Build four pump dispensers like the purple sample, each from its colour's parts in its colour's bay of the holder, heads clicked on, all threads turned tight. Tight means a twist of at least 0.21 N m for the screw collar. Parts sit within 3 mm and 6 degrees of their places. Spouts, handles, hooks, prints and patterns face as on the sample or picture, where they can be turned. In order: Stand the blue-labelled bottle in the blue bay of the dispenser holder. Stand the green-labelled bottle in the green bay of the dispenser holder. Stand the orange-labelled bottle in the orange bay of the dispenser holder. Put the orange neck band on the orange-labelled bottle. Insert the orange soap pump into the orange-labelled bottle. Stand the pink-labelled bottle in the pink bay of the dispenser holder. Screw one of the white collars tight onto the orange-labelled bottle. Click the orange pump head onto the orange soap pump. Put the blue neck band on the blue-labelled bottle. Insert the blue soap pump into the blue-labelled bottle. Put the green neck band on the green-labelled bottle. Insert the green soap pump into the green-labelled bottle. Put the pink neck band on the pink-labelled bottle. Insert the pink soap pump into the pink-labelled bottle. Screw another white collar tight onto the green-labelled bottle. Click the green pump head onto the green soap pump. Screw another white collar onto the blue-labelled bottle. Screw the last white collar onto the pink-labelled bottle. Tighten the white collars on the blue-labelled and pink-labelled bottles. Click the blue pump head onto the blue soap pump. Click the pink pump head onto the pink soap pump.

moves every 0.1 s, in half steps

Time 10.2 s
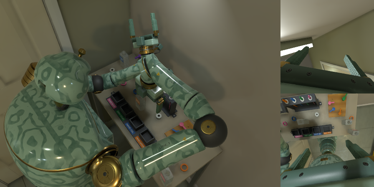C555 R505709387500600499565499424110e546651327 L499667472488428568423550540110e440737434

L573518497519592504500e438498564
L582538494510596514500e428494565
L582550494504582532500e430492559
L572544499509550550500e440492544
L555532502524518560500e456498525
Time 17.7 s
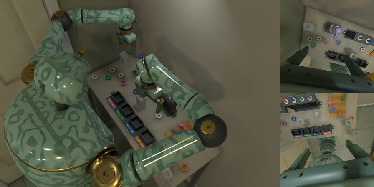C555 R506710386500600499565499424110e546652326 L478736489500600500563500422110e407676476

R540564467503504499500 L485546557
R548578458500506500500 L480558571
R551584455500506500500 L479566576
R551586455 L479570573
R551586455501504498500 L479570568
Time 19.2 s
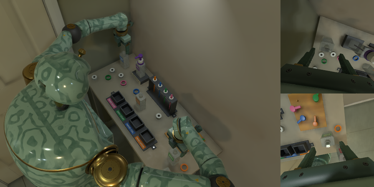C555 R538764359500600500557500418073e554681293 L469764518500600500563500422073e414693474

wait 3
R498496499
hold
hold
R500500500
hold
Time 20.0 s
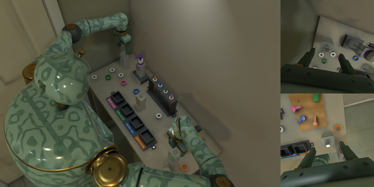C555 R538763359500600500557500418073e554681293 L470764518500600500563500422073e414693474

L498504499
L499520502500502500500
L499540504
L501562503500502500500
L501572503
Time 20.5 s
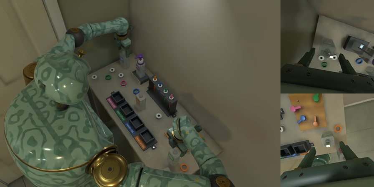C555 R538763359500600500557500418073e554681293 L469774519500600500562500422073e418698472

L500560500
L498542499
L498522499
hold
hold
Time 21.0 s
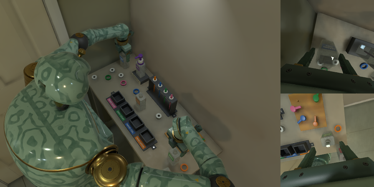C555 R538763359500600500557500418073e554681293 L469782519500600500562500422073e422703470

L500498500500500500477
hold
hold
hold
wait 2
L501474496
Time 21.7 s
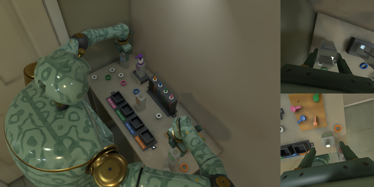C555 R538763359500600500557500418073e554681293 L469781519500600500562500422054e422703470

L502450487e466462518
L506436456500502500500
L511438425500502500500
L516444404500502500500
L519452396
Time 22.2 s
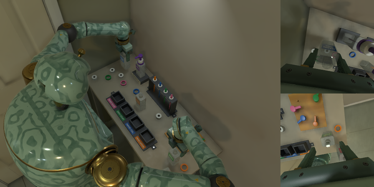C555 R538763359500600500557500418073e554681293 L473766503501600501561501421054e409693475

L520458394499502502500
L518458393
L520458394497502501500
L520458394
L520458394
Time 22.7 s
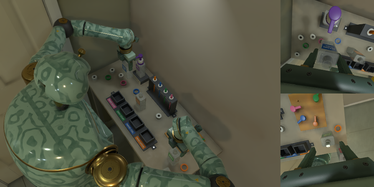C555 R538763359500600500557500418073e554681293 L478755475500600501560500420054e407686476

L519458392499502502500
L520458394
L521460393500502500500
L520466390
L520476390500502500500
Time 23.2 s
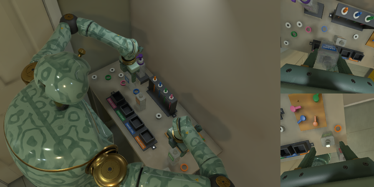C555 R538763359500600500557500418073e554681293 L483745447500600501559501419054e416679474

L520494390
L521516393497502501500
L519544399
L518562408498502499500
L515568418
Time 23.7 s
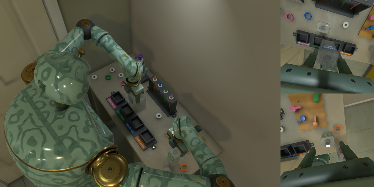C555 R538763359500600500557500418073e554681293 L488753423500600500558501419054e435681467

L514568424
L511554439500502500500
L509534460
L504516481
hold
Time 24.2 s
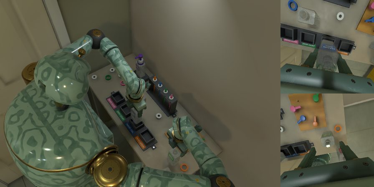C555 R538763359500600500557500418073e554681293 L491765409500600501557501418054e445689460

hold
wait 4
L499500502
hold
hold
hold
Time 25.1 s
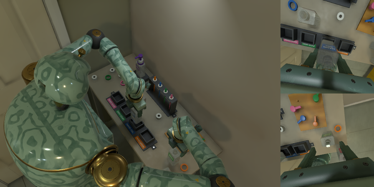C555 R538763359500600500557500418073e554681293 L491765409500600501557501418054e445689460

L501510498
L502524497498502499500
L499530497
L498528499
L500532500
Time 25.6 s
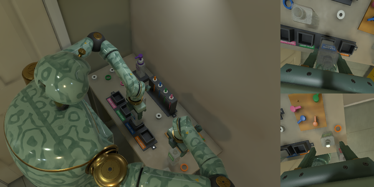C555 R538763359500600500557500418073e554681293 L491771409500600500556500417054e445693460

L500536500
L498534499
L498530499
L500518500
L500510500
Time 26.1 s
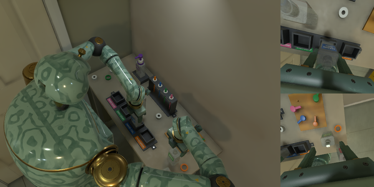C555 R538763359500600500557500418073e554681293 L491779409500600500556500417054e445699459

hold
hold
R498522496500502500500 L500500500500500500516
R496544495500504500500
R498564496
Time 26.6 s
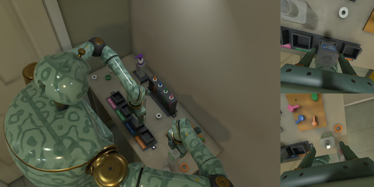C555 R537766358500600500556500417073e554684294 L491780409500600500556500417071e445699459

R498570499 L498500499
R500560500
R500544500
R500522500
hold
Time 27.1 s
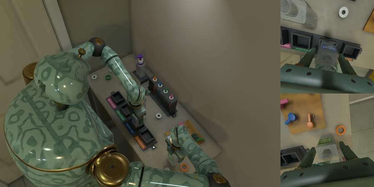C555 R537781358500600500556500417073e554691297 L491780409500600500556500417071e445699459

hold
R498498499501500498477
hold
R498498499500500500500
hold
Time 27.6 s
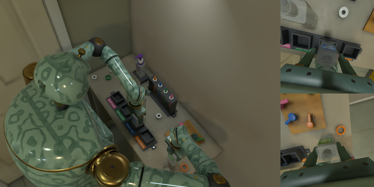C555 R537781358500600500556500417055e554691297 L491780409500600500556500417071e445699459

R500500500
hold
hold
R496478502 L500474500
R493454507 L502448501500502500500
R477436526 L506430509501514498500
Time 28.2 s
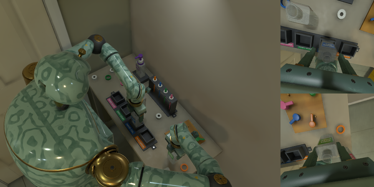C555 R537777359500600500556500417055e554688296 L491774409500600500556500417071e445696459

R459430545 L511426520500528500500
R446436560 L520434538500534500500
R443444568 L530448555500536500503
R439448570 L539460566502538501500
R438448569 L541468570502538501500
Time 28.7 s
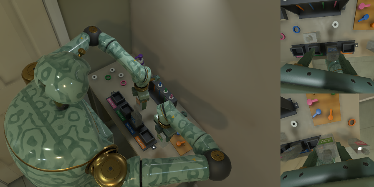C555 R524761374501600500556499417055e555682313 L498759420500600500529500404074e442687463

R439448570 L543470571500538500500
R439448570 L542470573500538500500
R437448570502498501500 L542470573500538500500
R439448570 L543470571501538498500
R439456570 L541472567501538498500
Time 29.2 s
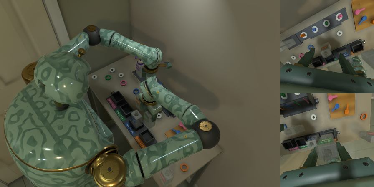C555 R506746395501600500556500417055e549676336 L511750442500600499490499400074e442686463

R435464572 L539474563501534498500
R433478575 L531480550501526498500
R434490578 L519486533503518499500
R431504579 L509492516503510499500
R432516577
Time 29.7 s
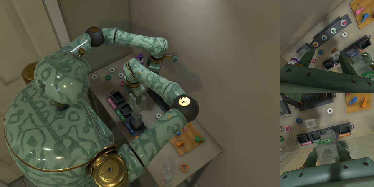C555 R488743415501600500556499417055e535674358 L516746452500600500472500404074e445686461

R442542567502500501500
R455566554
R466582542502498501500 L501500498
R474582531
R481568521
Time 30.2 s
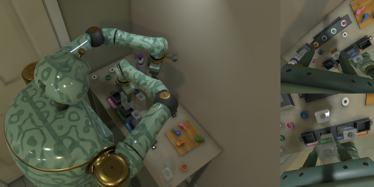C555 R477761428500600500557500418055e520686371 L516747452500600500473500404074e445686461

R491544513
R497522505
R500508500
hold
hold
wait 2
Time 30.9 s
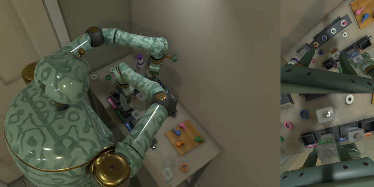C555 R476765429500600500557500418055e518690373 L516746452500600500473500404074e445686461

R503512499
R504524501e498522499
R503528499e494526501
R500528500
R498532499
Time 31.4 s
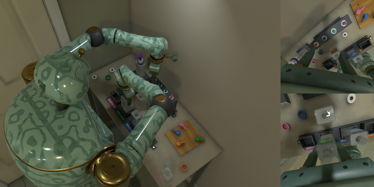C555 R477771429500600500557500418055e517694372 L516746452500600500473500404074e445686461

R498538499
R500534500
R500528500
R501518498
R501510498
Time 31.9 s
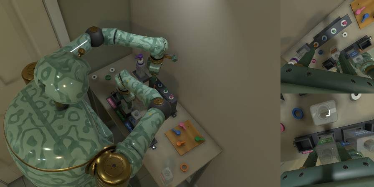C555 R477779429500600500557500418055e515699372 L516747452500600500473500404074e445686461

R500504500
hold
hold
R498500499500500500516
hold
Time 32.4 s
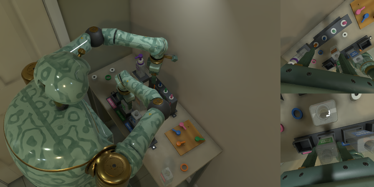C555 R477779429500600500557500418071e515699372 L516747452500600500473500404074e445686461

hold
hold
R500488500
R500470500
R502444494500504500500
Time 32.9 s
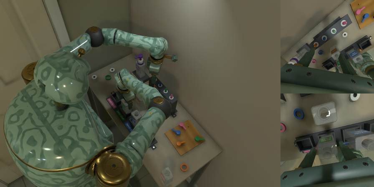C555 R477775429500600500557500418071e516698372 L516747452500600500473500404074e445686461

R505422486500514500500
R513416470500522500500
R523430445499528502500
R531446427499528502486e566472451
R538458417500528500500e568480440
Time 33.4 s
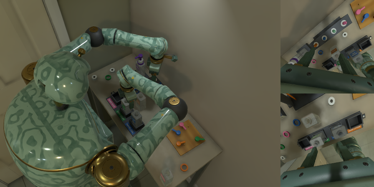C555 R483757417500600501538501407057e528686365 L516747452500600500473500404074e445686461

R538464414498528499500e563482437
R539464412497530501500
R536466416497528501500
R535468417497526501500
R531474431498522499500
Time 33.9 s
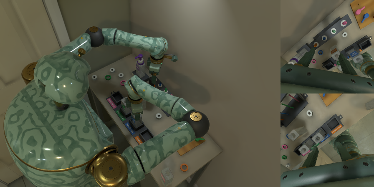C555 R493748395500600500514500401057e543681347 L516746452500600500473500404074e445686461

R521482452500516500500
R512490472499510502500
R504496488
hold
R498500499498500499500
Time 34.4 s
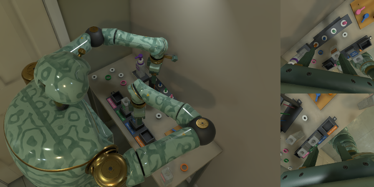C555 R495746390500600500507500400057e547679340 L516747452500600500473500404074e445686461

hold
B499498500
B497491500
B494481500
B491471500
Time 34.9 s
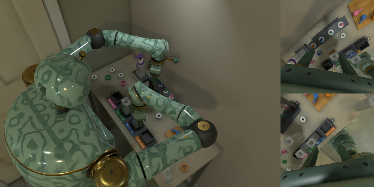C555 R497747385500600499507499400057e548679337 L518747447501600500473500404074e446686457

B489463500
B487457501
R501498498 B487455501
B487455500
B487458500
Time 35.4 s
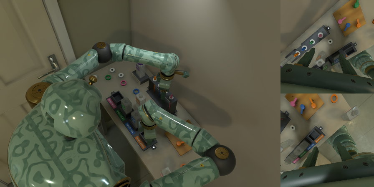C555 R507746363500600500507500400057e558679316 L528746425500600500473500404074e455686436

B488463500
B491470500
B493478500
B496489500
hold
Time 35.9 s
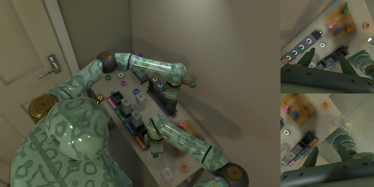C555 R512746351500600500508500400057e564679302 L533746413500600501473501404074e461686423

hold
hold
hold
hold
hold
